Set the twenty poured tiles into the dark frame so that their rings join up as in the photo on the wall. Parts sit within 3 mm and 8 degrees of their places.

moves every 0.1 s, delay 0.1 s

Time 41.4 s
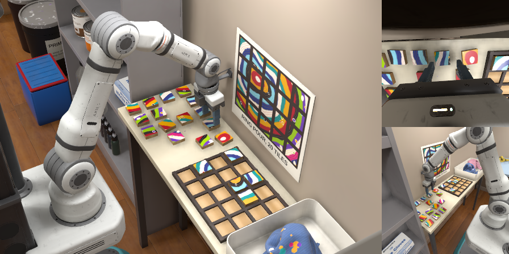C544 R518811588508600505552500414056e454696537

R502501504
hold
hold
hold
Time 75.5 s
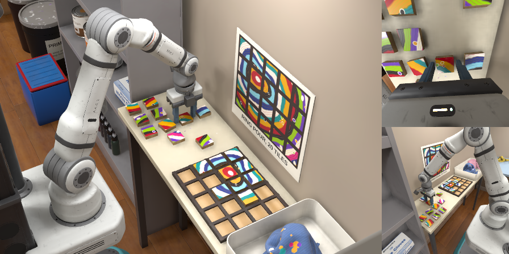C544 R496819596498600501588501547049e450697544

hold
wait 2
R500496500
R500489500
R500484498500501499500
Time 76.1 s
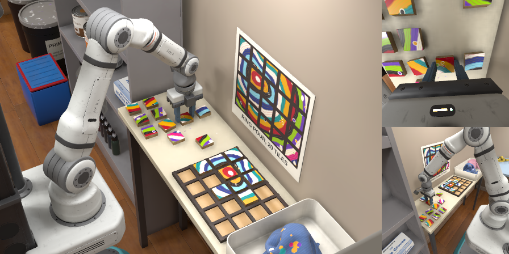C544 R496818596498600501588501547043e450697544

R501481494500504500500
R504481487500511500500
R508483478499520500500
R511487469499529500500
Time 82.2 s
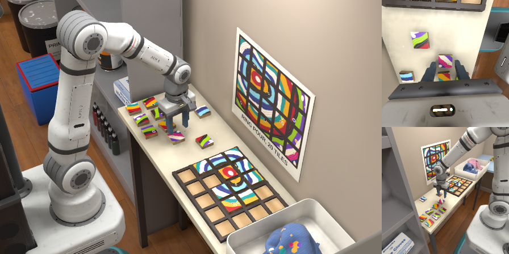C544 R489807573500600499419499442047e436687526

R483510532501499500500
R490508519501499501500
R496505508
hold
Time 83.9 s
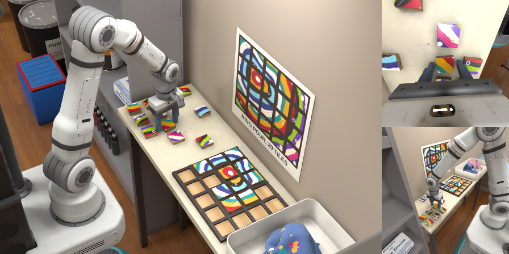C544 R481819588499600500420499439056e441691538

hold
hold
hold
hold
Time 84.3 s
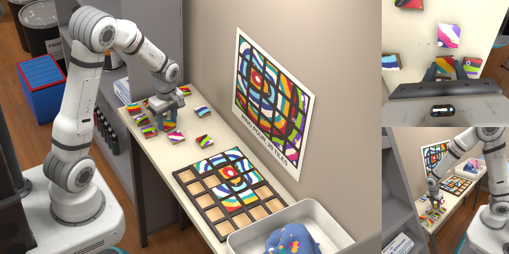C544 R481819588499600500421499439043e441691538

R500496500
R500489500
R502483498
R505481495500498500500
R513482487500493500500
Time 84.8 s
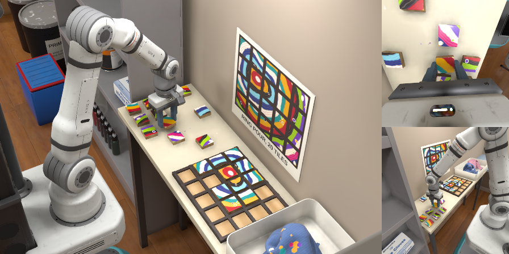C544 R482815587500600500421499439043e439690536

R523483477500487500500
R533487467500482500500
R540492460499479499500
R543497457499477499500
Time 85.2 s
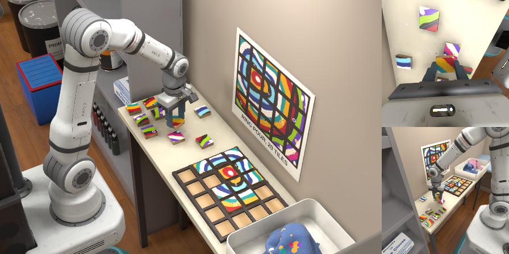C544 R493807576499600500436500423043e440688527

R544499456499476500500
R545500455499475500500
R545500455499475499500
R545501455499476499500
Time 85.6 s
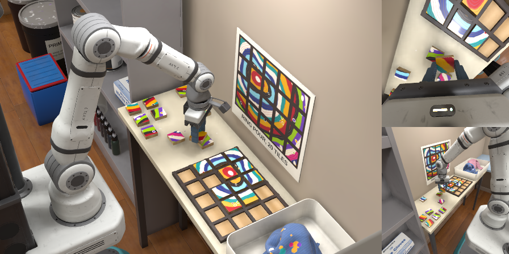C544 R512807556499600500468500405043e448690523

R545500455499476499500
R545500455500476500500
R545500455500475500500
R545502456499475499500
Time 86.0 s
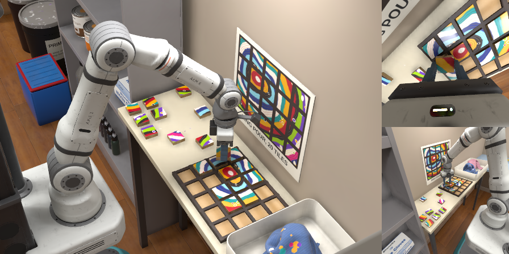C544 R528807539499600501499501400043e456692519

R545504456499476499500
R541505459499478499500
R536507464499481499500
R526507474499486499500
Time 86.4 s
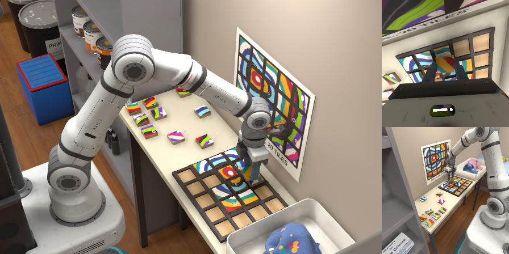C544 R547808520500600501534501406043e468698513

R516507485500492500500
R507504494500496500500
R502502498
hold
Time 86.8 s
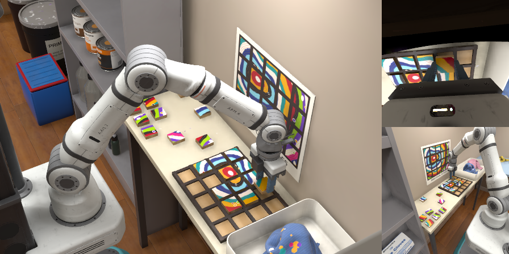C544 R555811513500600501547501412043e475702510

R500500500
hold
R500503501
R500508500
R501512500
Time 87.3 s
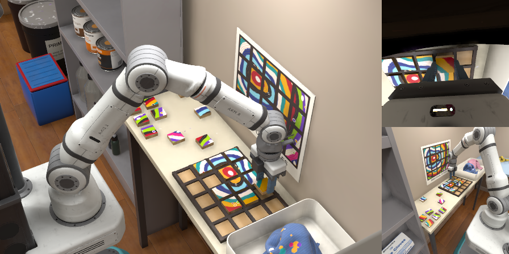C544 R555812513500600501547500412043e475703510

R500512500
R500509500
R500506500
R500504500
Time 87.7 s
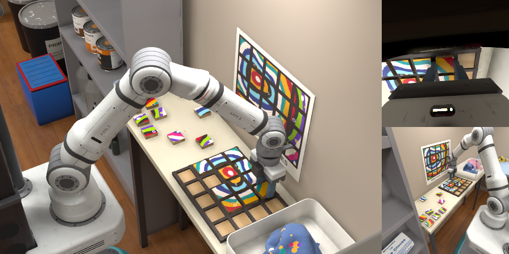C544 R555816512500600501547501412043e477704510

hold
hold
R500500500500500500510
R500500500500500500504
R500499500
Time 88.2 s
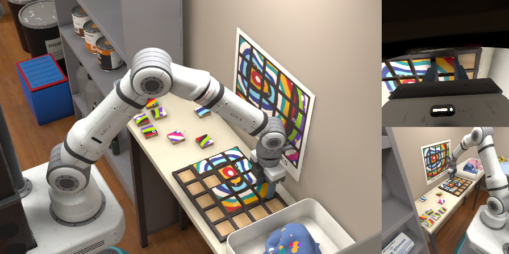C544 R555817512500600501547501412043e478705510

R500494501
R499488501
R498485504
R495484510
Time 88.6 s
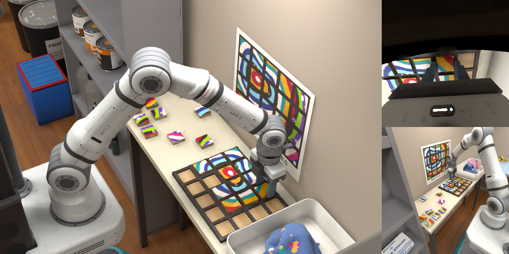C544 R555815513500600500547500412047e477704510

R489485522500500499500
R482487534501500499500
R476491545501500499500
R473495551501500499500
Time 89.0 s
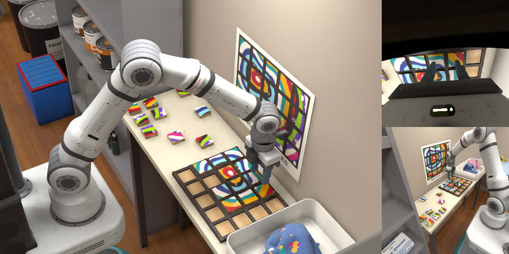C544 R549808524501600501547500412047e468698515

R470498553501500498500
R469499552
R468500551502500499500
R468500551502500499500
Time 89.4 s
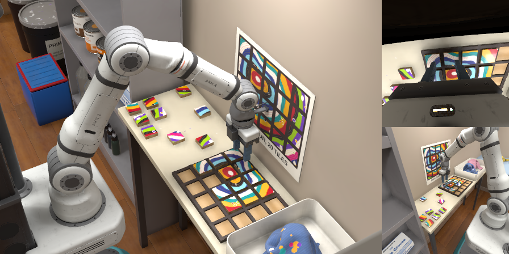C544 R538807544503600501547500412047e462695522

R467500552502500498500
R468500552
R470500553501499499500
R473500554501499499500
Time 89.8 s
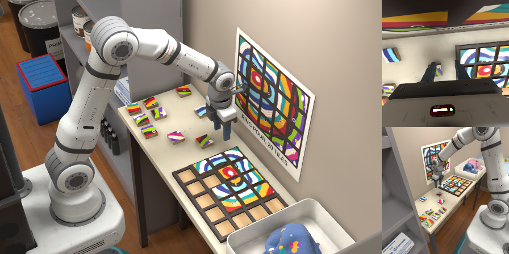C544 R524807567506600503547500412047e454693529

R475502556502500499500
R479504556502500499500
R485507551502500499500
R490509543
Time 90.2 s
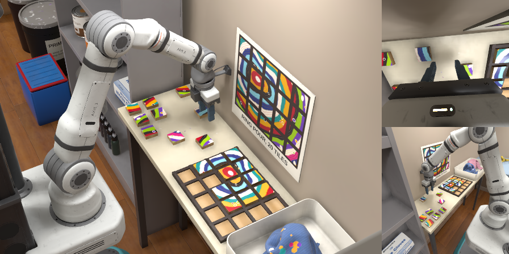C544 R514808591508600504547500412047e451695538

R496509529501500499500
R500506516
R501502507
R501501502
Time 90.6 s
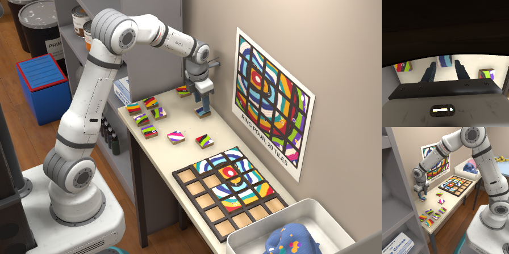C544 R511811604509599505547500412047e453698546

hold
hold
hold
hold
R500506499500500500509
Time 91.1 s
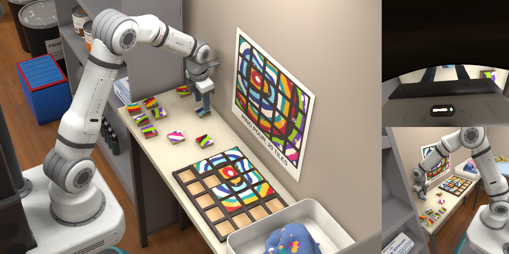C544 R512812605509599505547500412047e453699546

R500512499
R500514500
R500512500
R500509500
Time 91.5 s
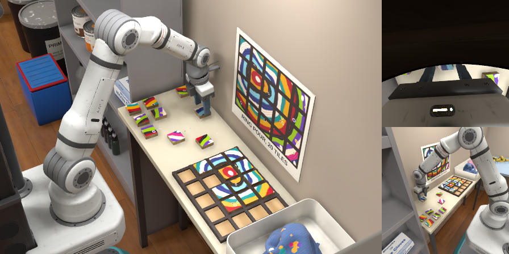C544 R512816605509599505547500412056e454700548

R501506500
hold
R500500500
hold
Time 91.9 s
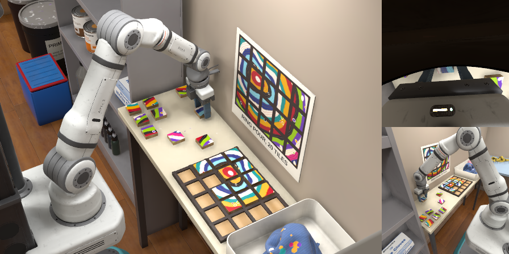C544 R512819605509599505547500412056e455701549

hold
R500500500500499500479
hold
R500500500500500500500
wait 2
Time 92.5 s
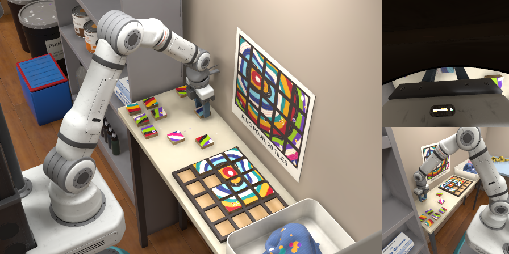C544 R512819605509599505548500412043e456701549

hold
R500496500
R500489500
R500484497500499500490
R500481493500497500500
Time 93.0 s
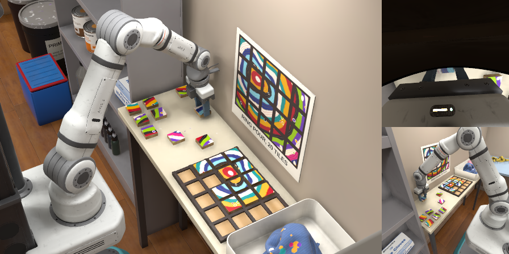C544 R512816605509599505548500412043e454700547

R501482484500491500500
R502483471500484500500
R503487459500477500500
R503492450500472500500
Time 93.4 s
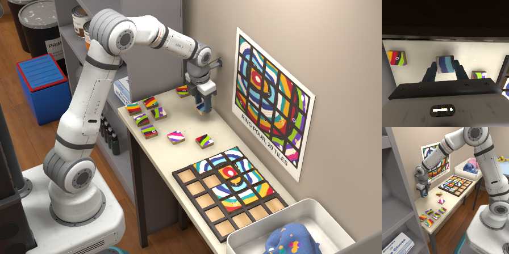C544 R512808595508599508563501422043e450694538

R503497446499470500500
R504499445499470500500
R504500445499469500500
R504500444499469500500
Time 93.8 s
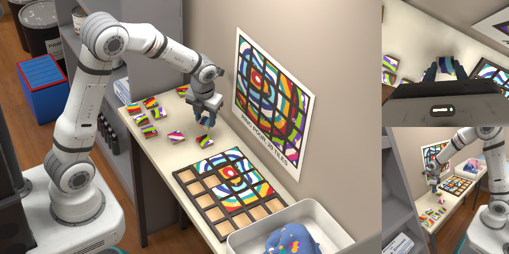C544 R514807575505599511588501452043e448691529

R504500444499469500500
R504500445499469500500
R504501445499468500500
R504503445499469500500
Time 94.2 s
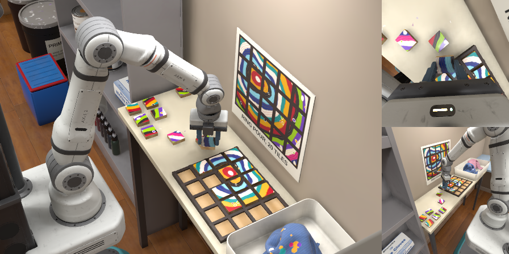C544 R515807551500599512600501496043e447689519

R504505449499471500500
R503507456499475500500
R502507468499482500500
R502506481499489500500
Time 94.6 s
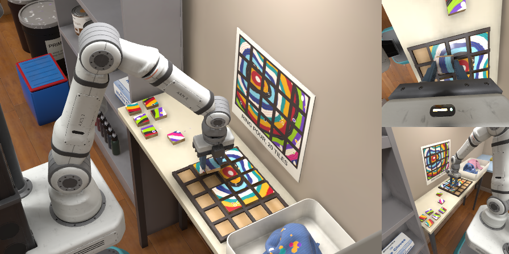C544 R516809529495599511593500538043e448689513

R501504491499495500500
hold
hold
hold
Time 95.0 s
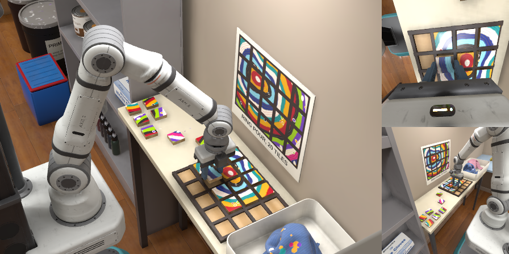C544 R516810524494599510588501547043e450690512

R500505500500499500500
R500510500
R500512500
R500510500
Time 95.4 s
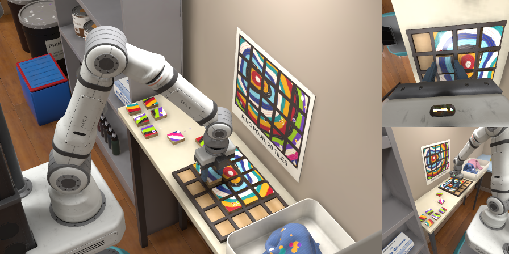C544 R516814524494599510588501548043e453691512

R500508500
R500505500
hold
hold
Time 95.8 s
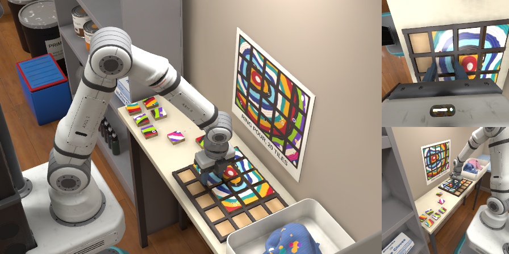C544 R517816524494599510588501548043e454691512

R500500500
hold
R500500500500500500510
R500500500500500500504
R500499500
R501494501
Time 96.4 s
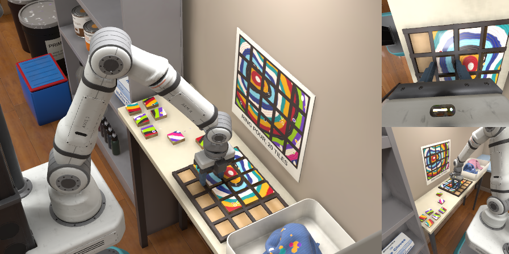C544 R516816524494599510588501548053e454691512

R501489502
R499485504
R498484510
R495486523501500500500
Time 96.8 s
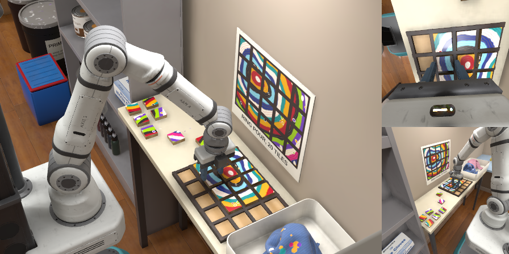C544 R516811525494599510588501547047e451690512

R492488536
R489492548501500499500
R488496554
R488498557501501499500
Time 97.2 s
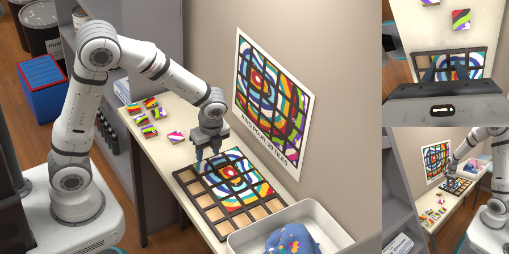C544 R513807543495599510588500548047e447689516

R488499558
R488500558501501499500
R488500558
R488500557502500499500
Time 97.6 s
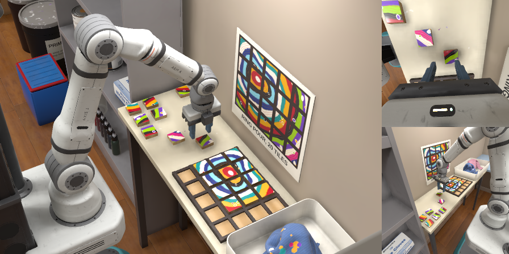C544 R508807567497599510589498546047e446690524

R488500557
R488500558
R488500559501501499500
R488500558
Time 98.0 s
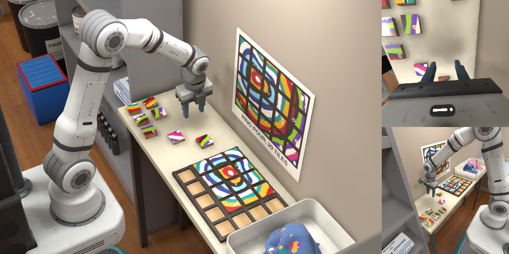C544 R502807596498599511589496546047e447693537

R488501557
R488503557502500499500
R489505557
R490507550501501499500
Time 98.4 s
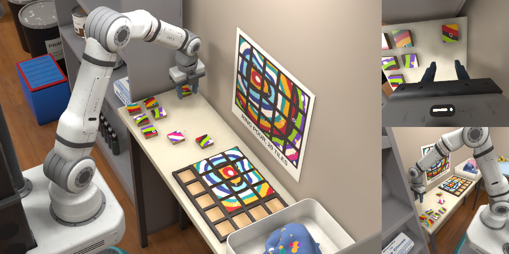C544 R498808617499599512589495546047e449697547

R492509540
R494507526
R497505513
R500503505
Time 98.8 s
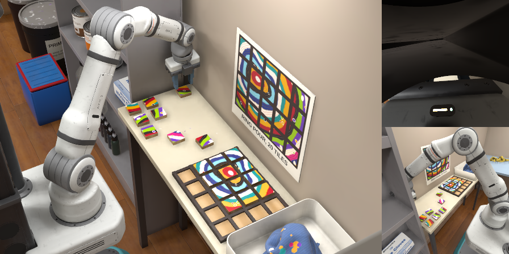C544 R495811633500599512589494545047e450704558

R500501501501500500500
R500500500
hold
R500501500500500500509
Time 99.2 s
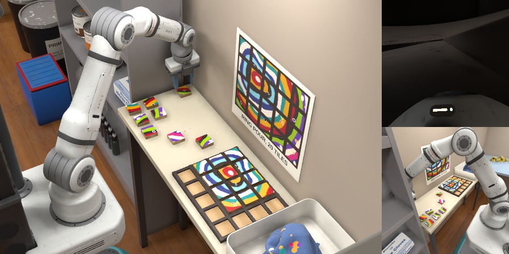C544 R495811633500599513589494545047e450704559

R500506500
R500512500
R500514500
R500512500
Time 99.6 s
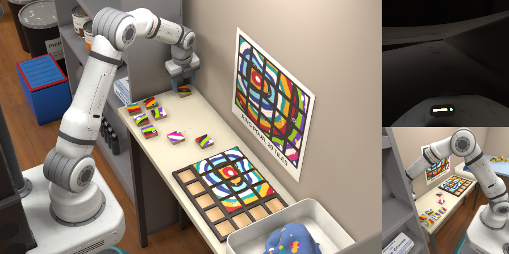C544 R495816633500599513589494545056e451706560

R500508500
R500506500
hold
hold
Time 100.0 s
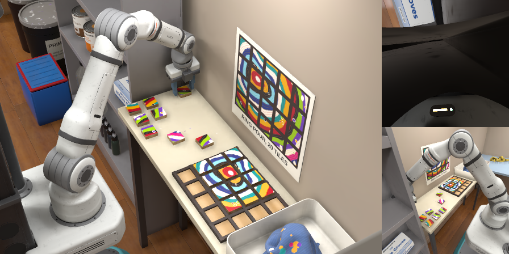C544 R495819633500599513589494545056e452706561

hold
hold
R500500500500499500479
hold
hold
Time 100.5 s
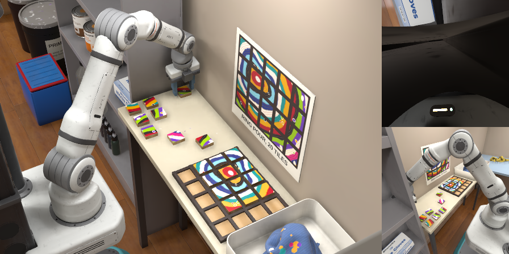C544 R495819633500599513589494546055e452707561

hold
hold
hold
R500498500
R500493500
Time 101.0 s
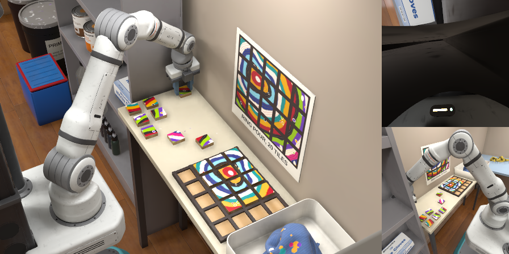C544 R495818633500599513589494546043e452707561

R500487499500501500500
R500483495500503500500
R500482488500505500500
R501482475500510500500
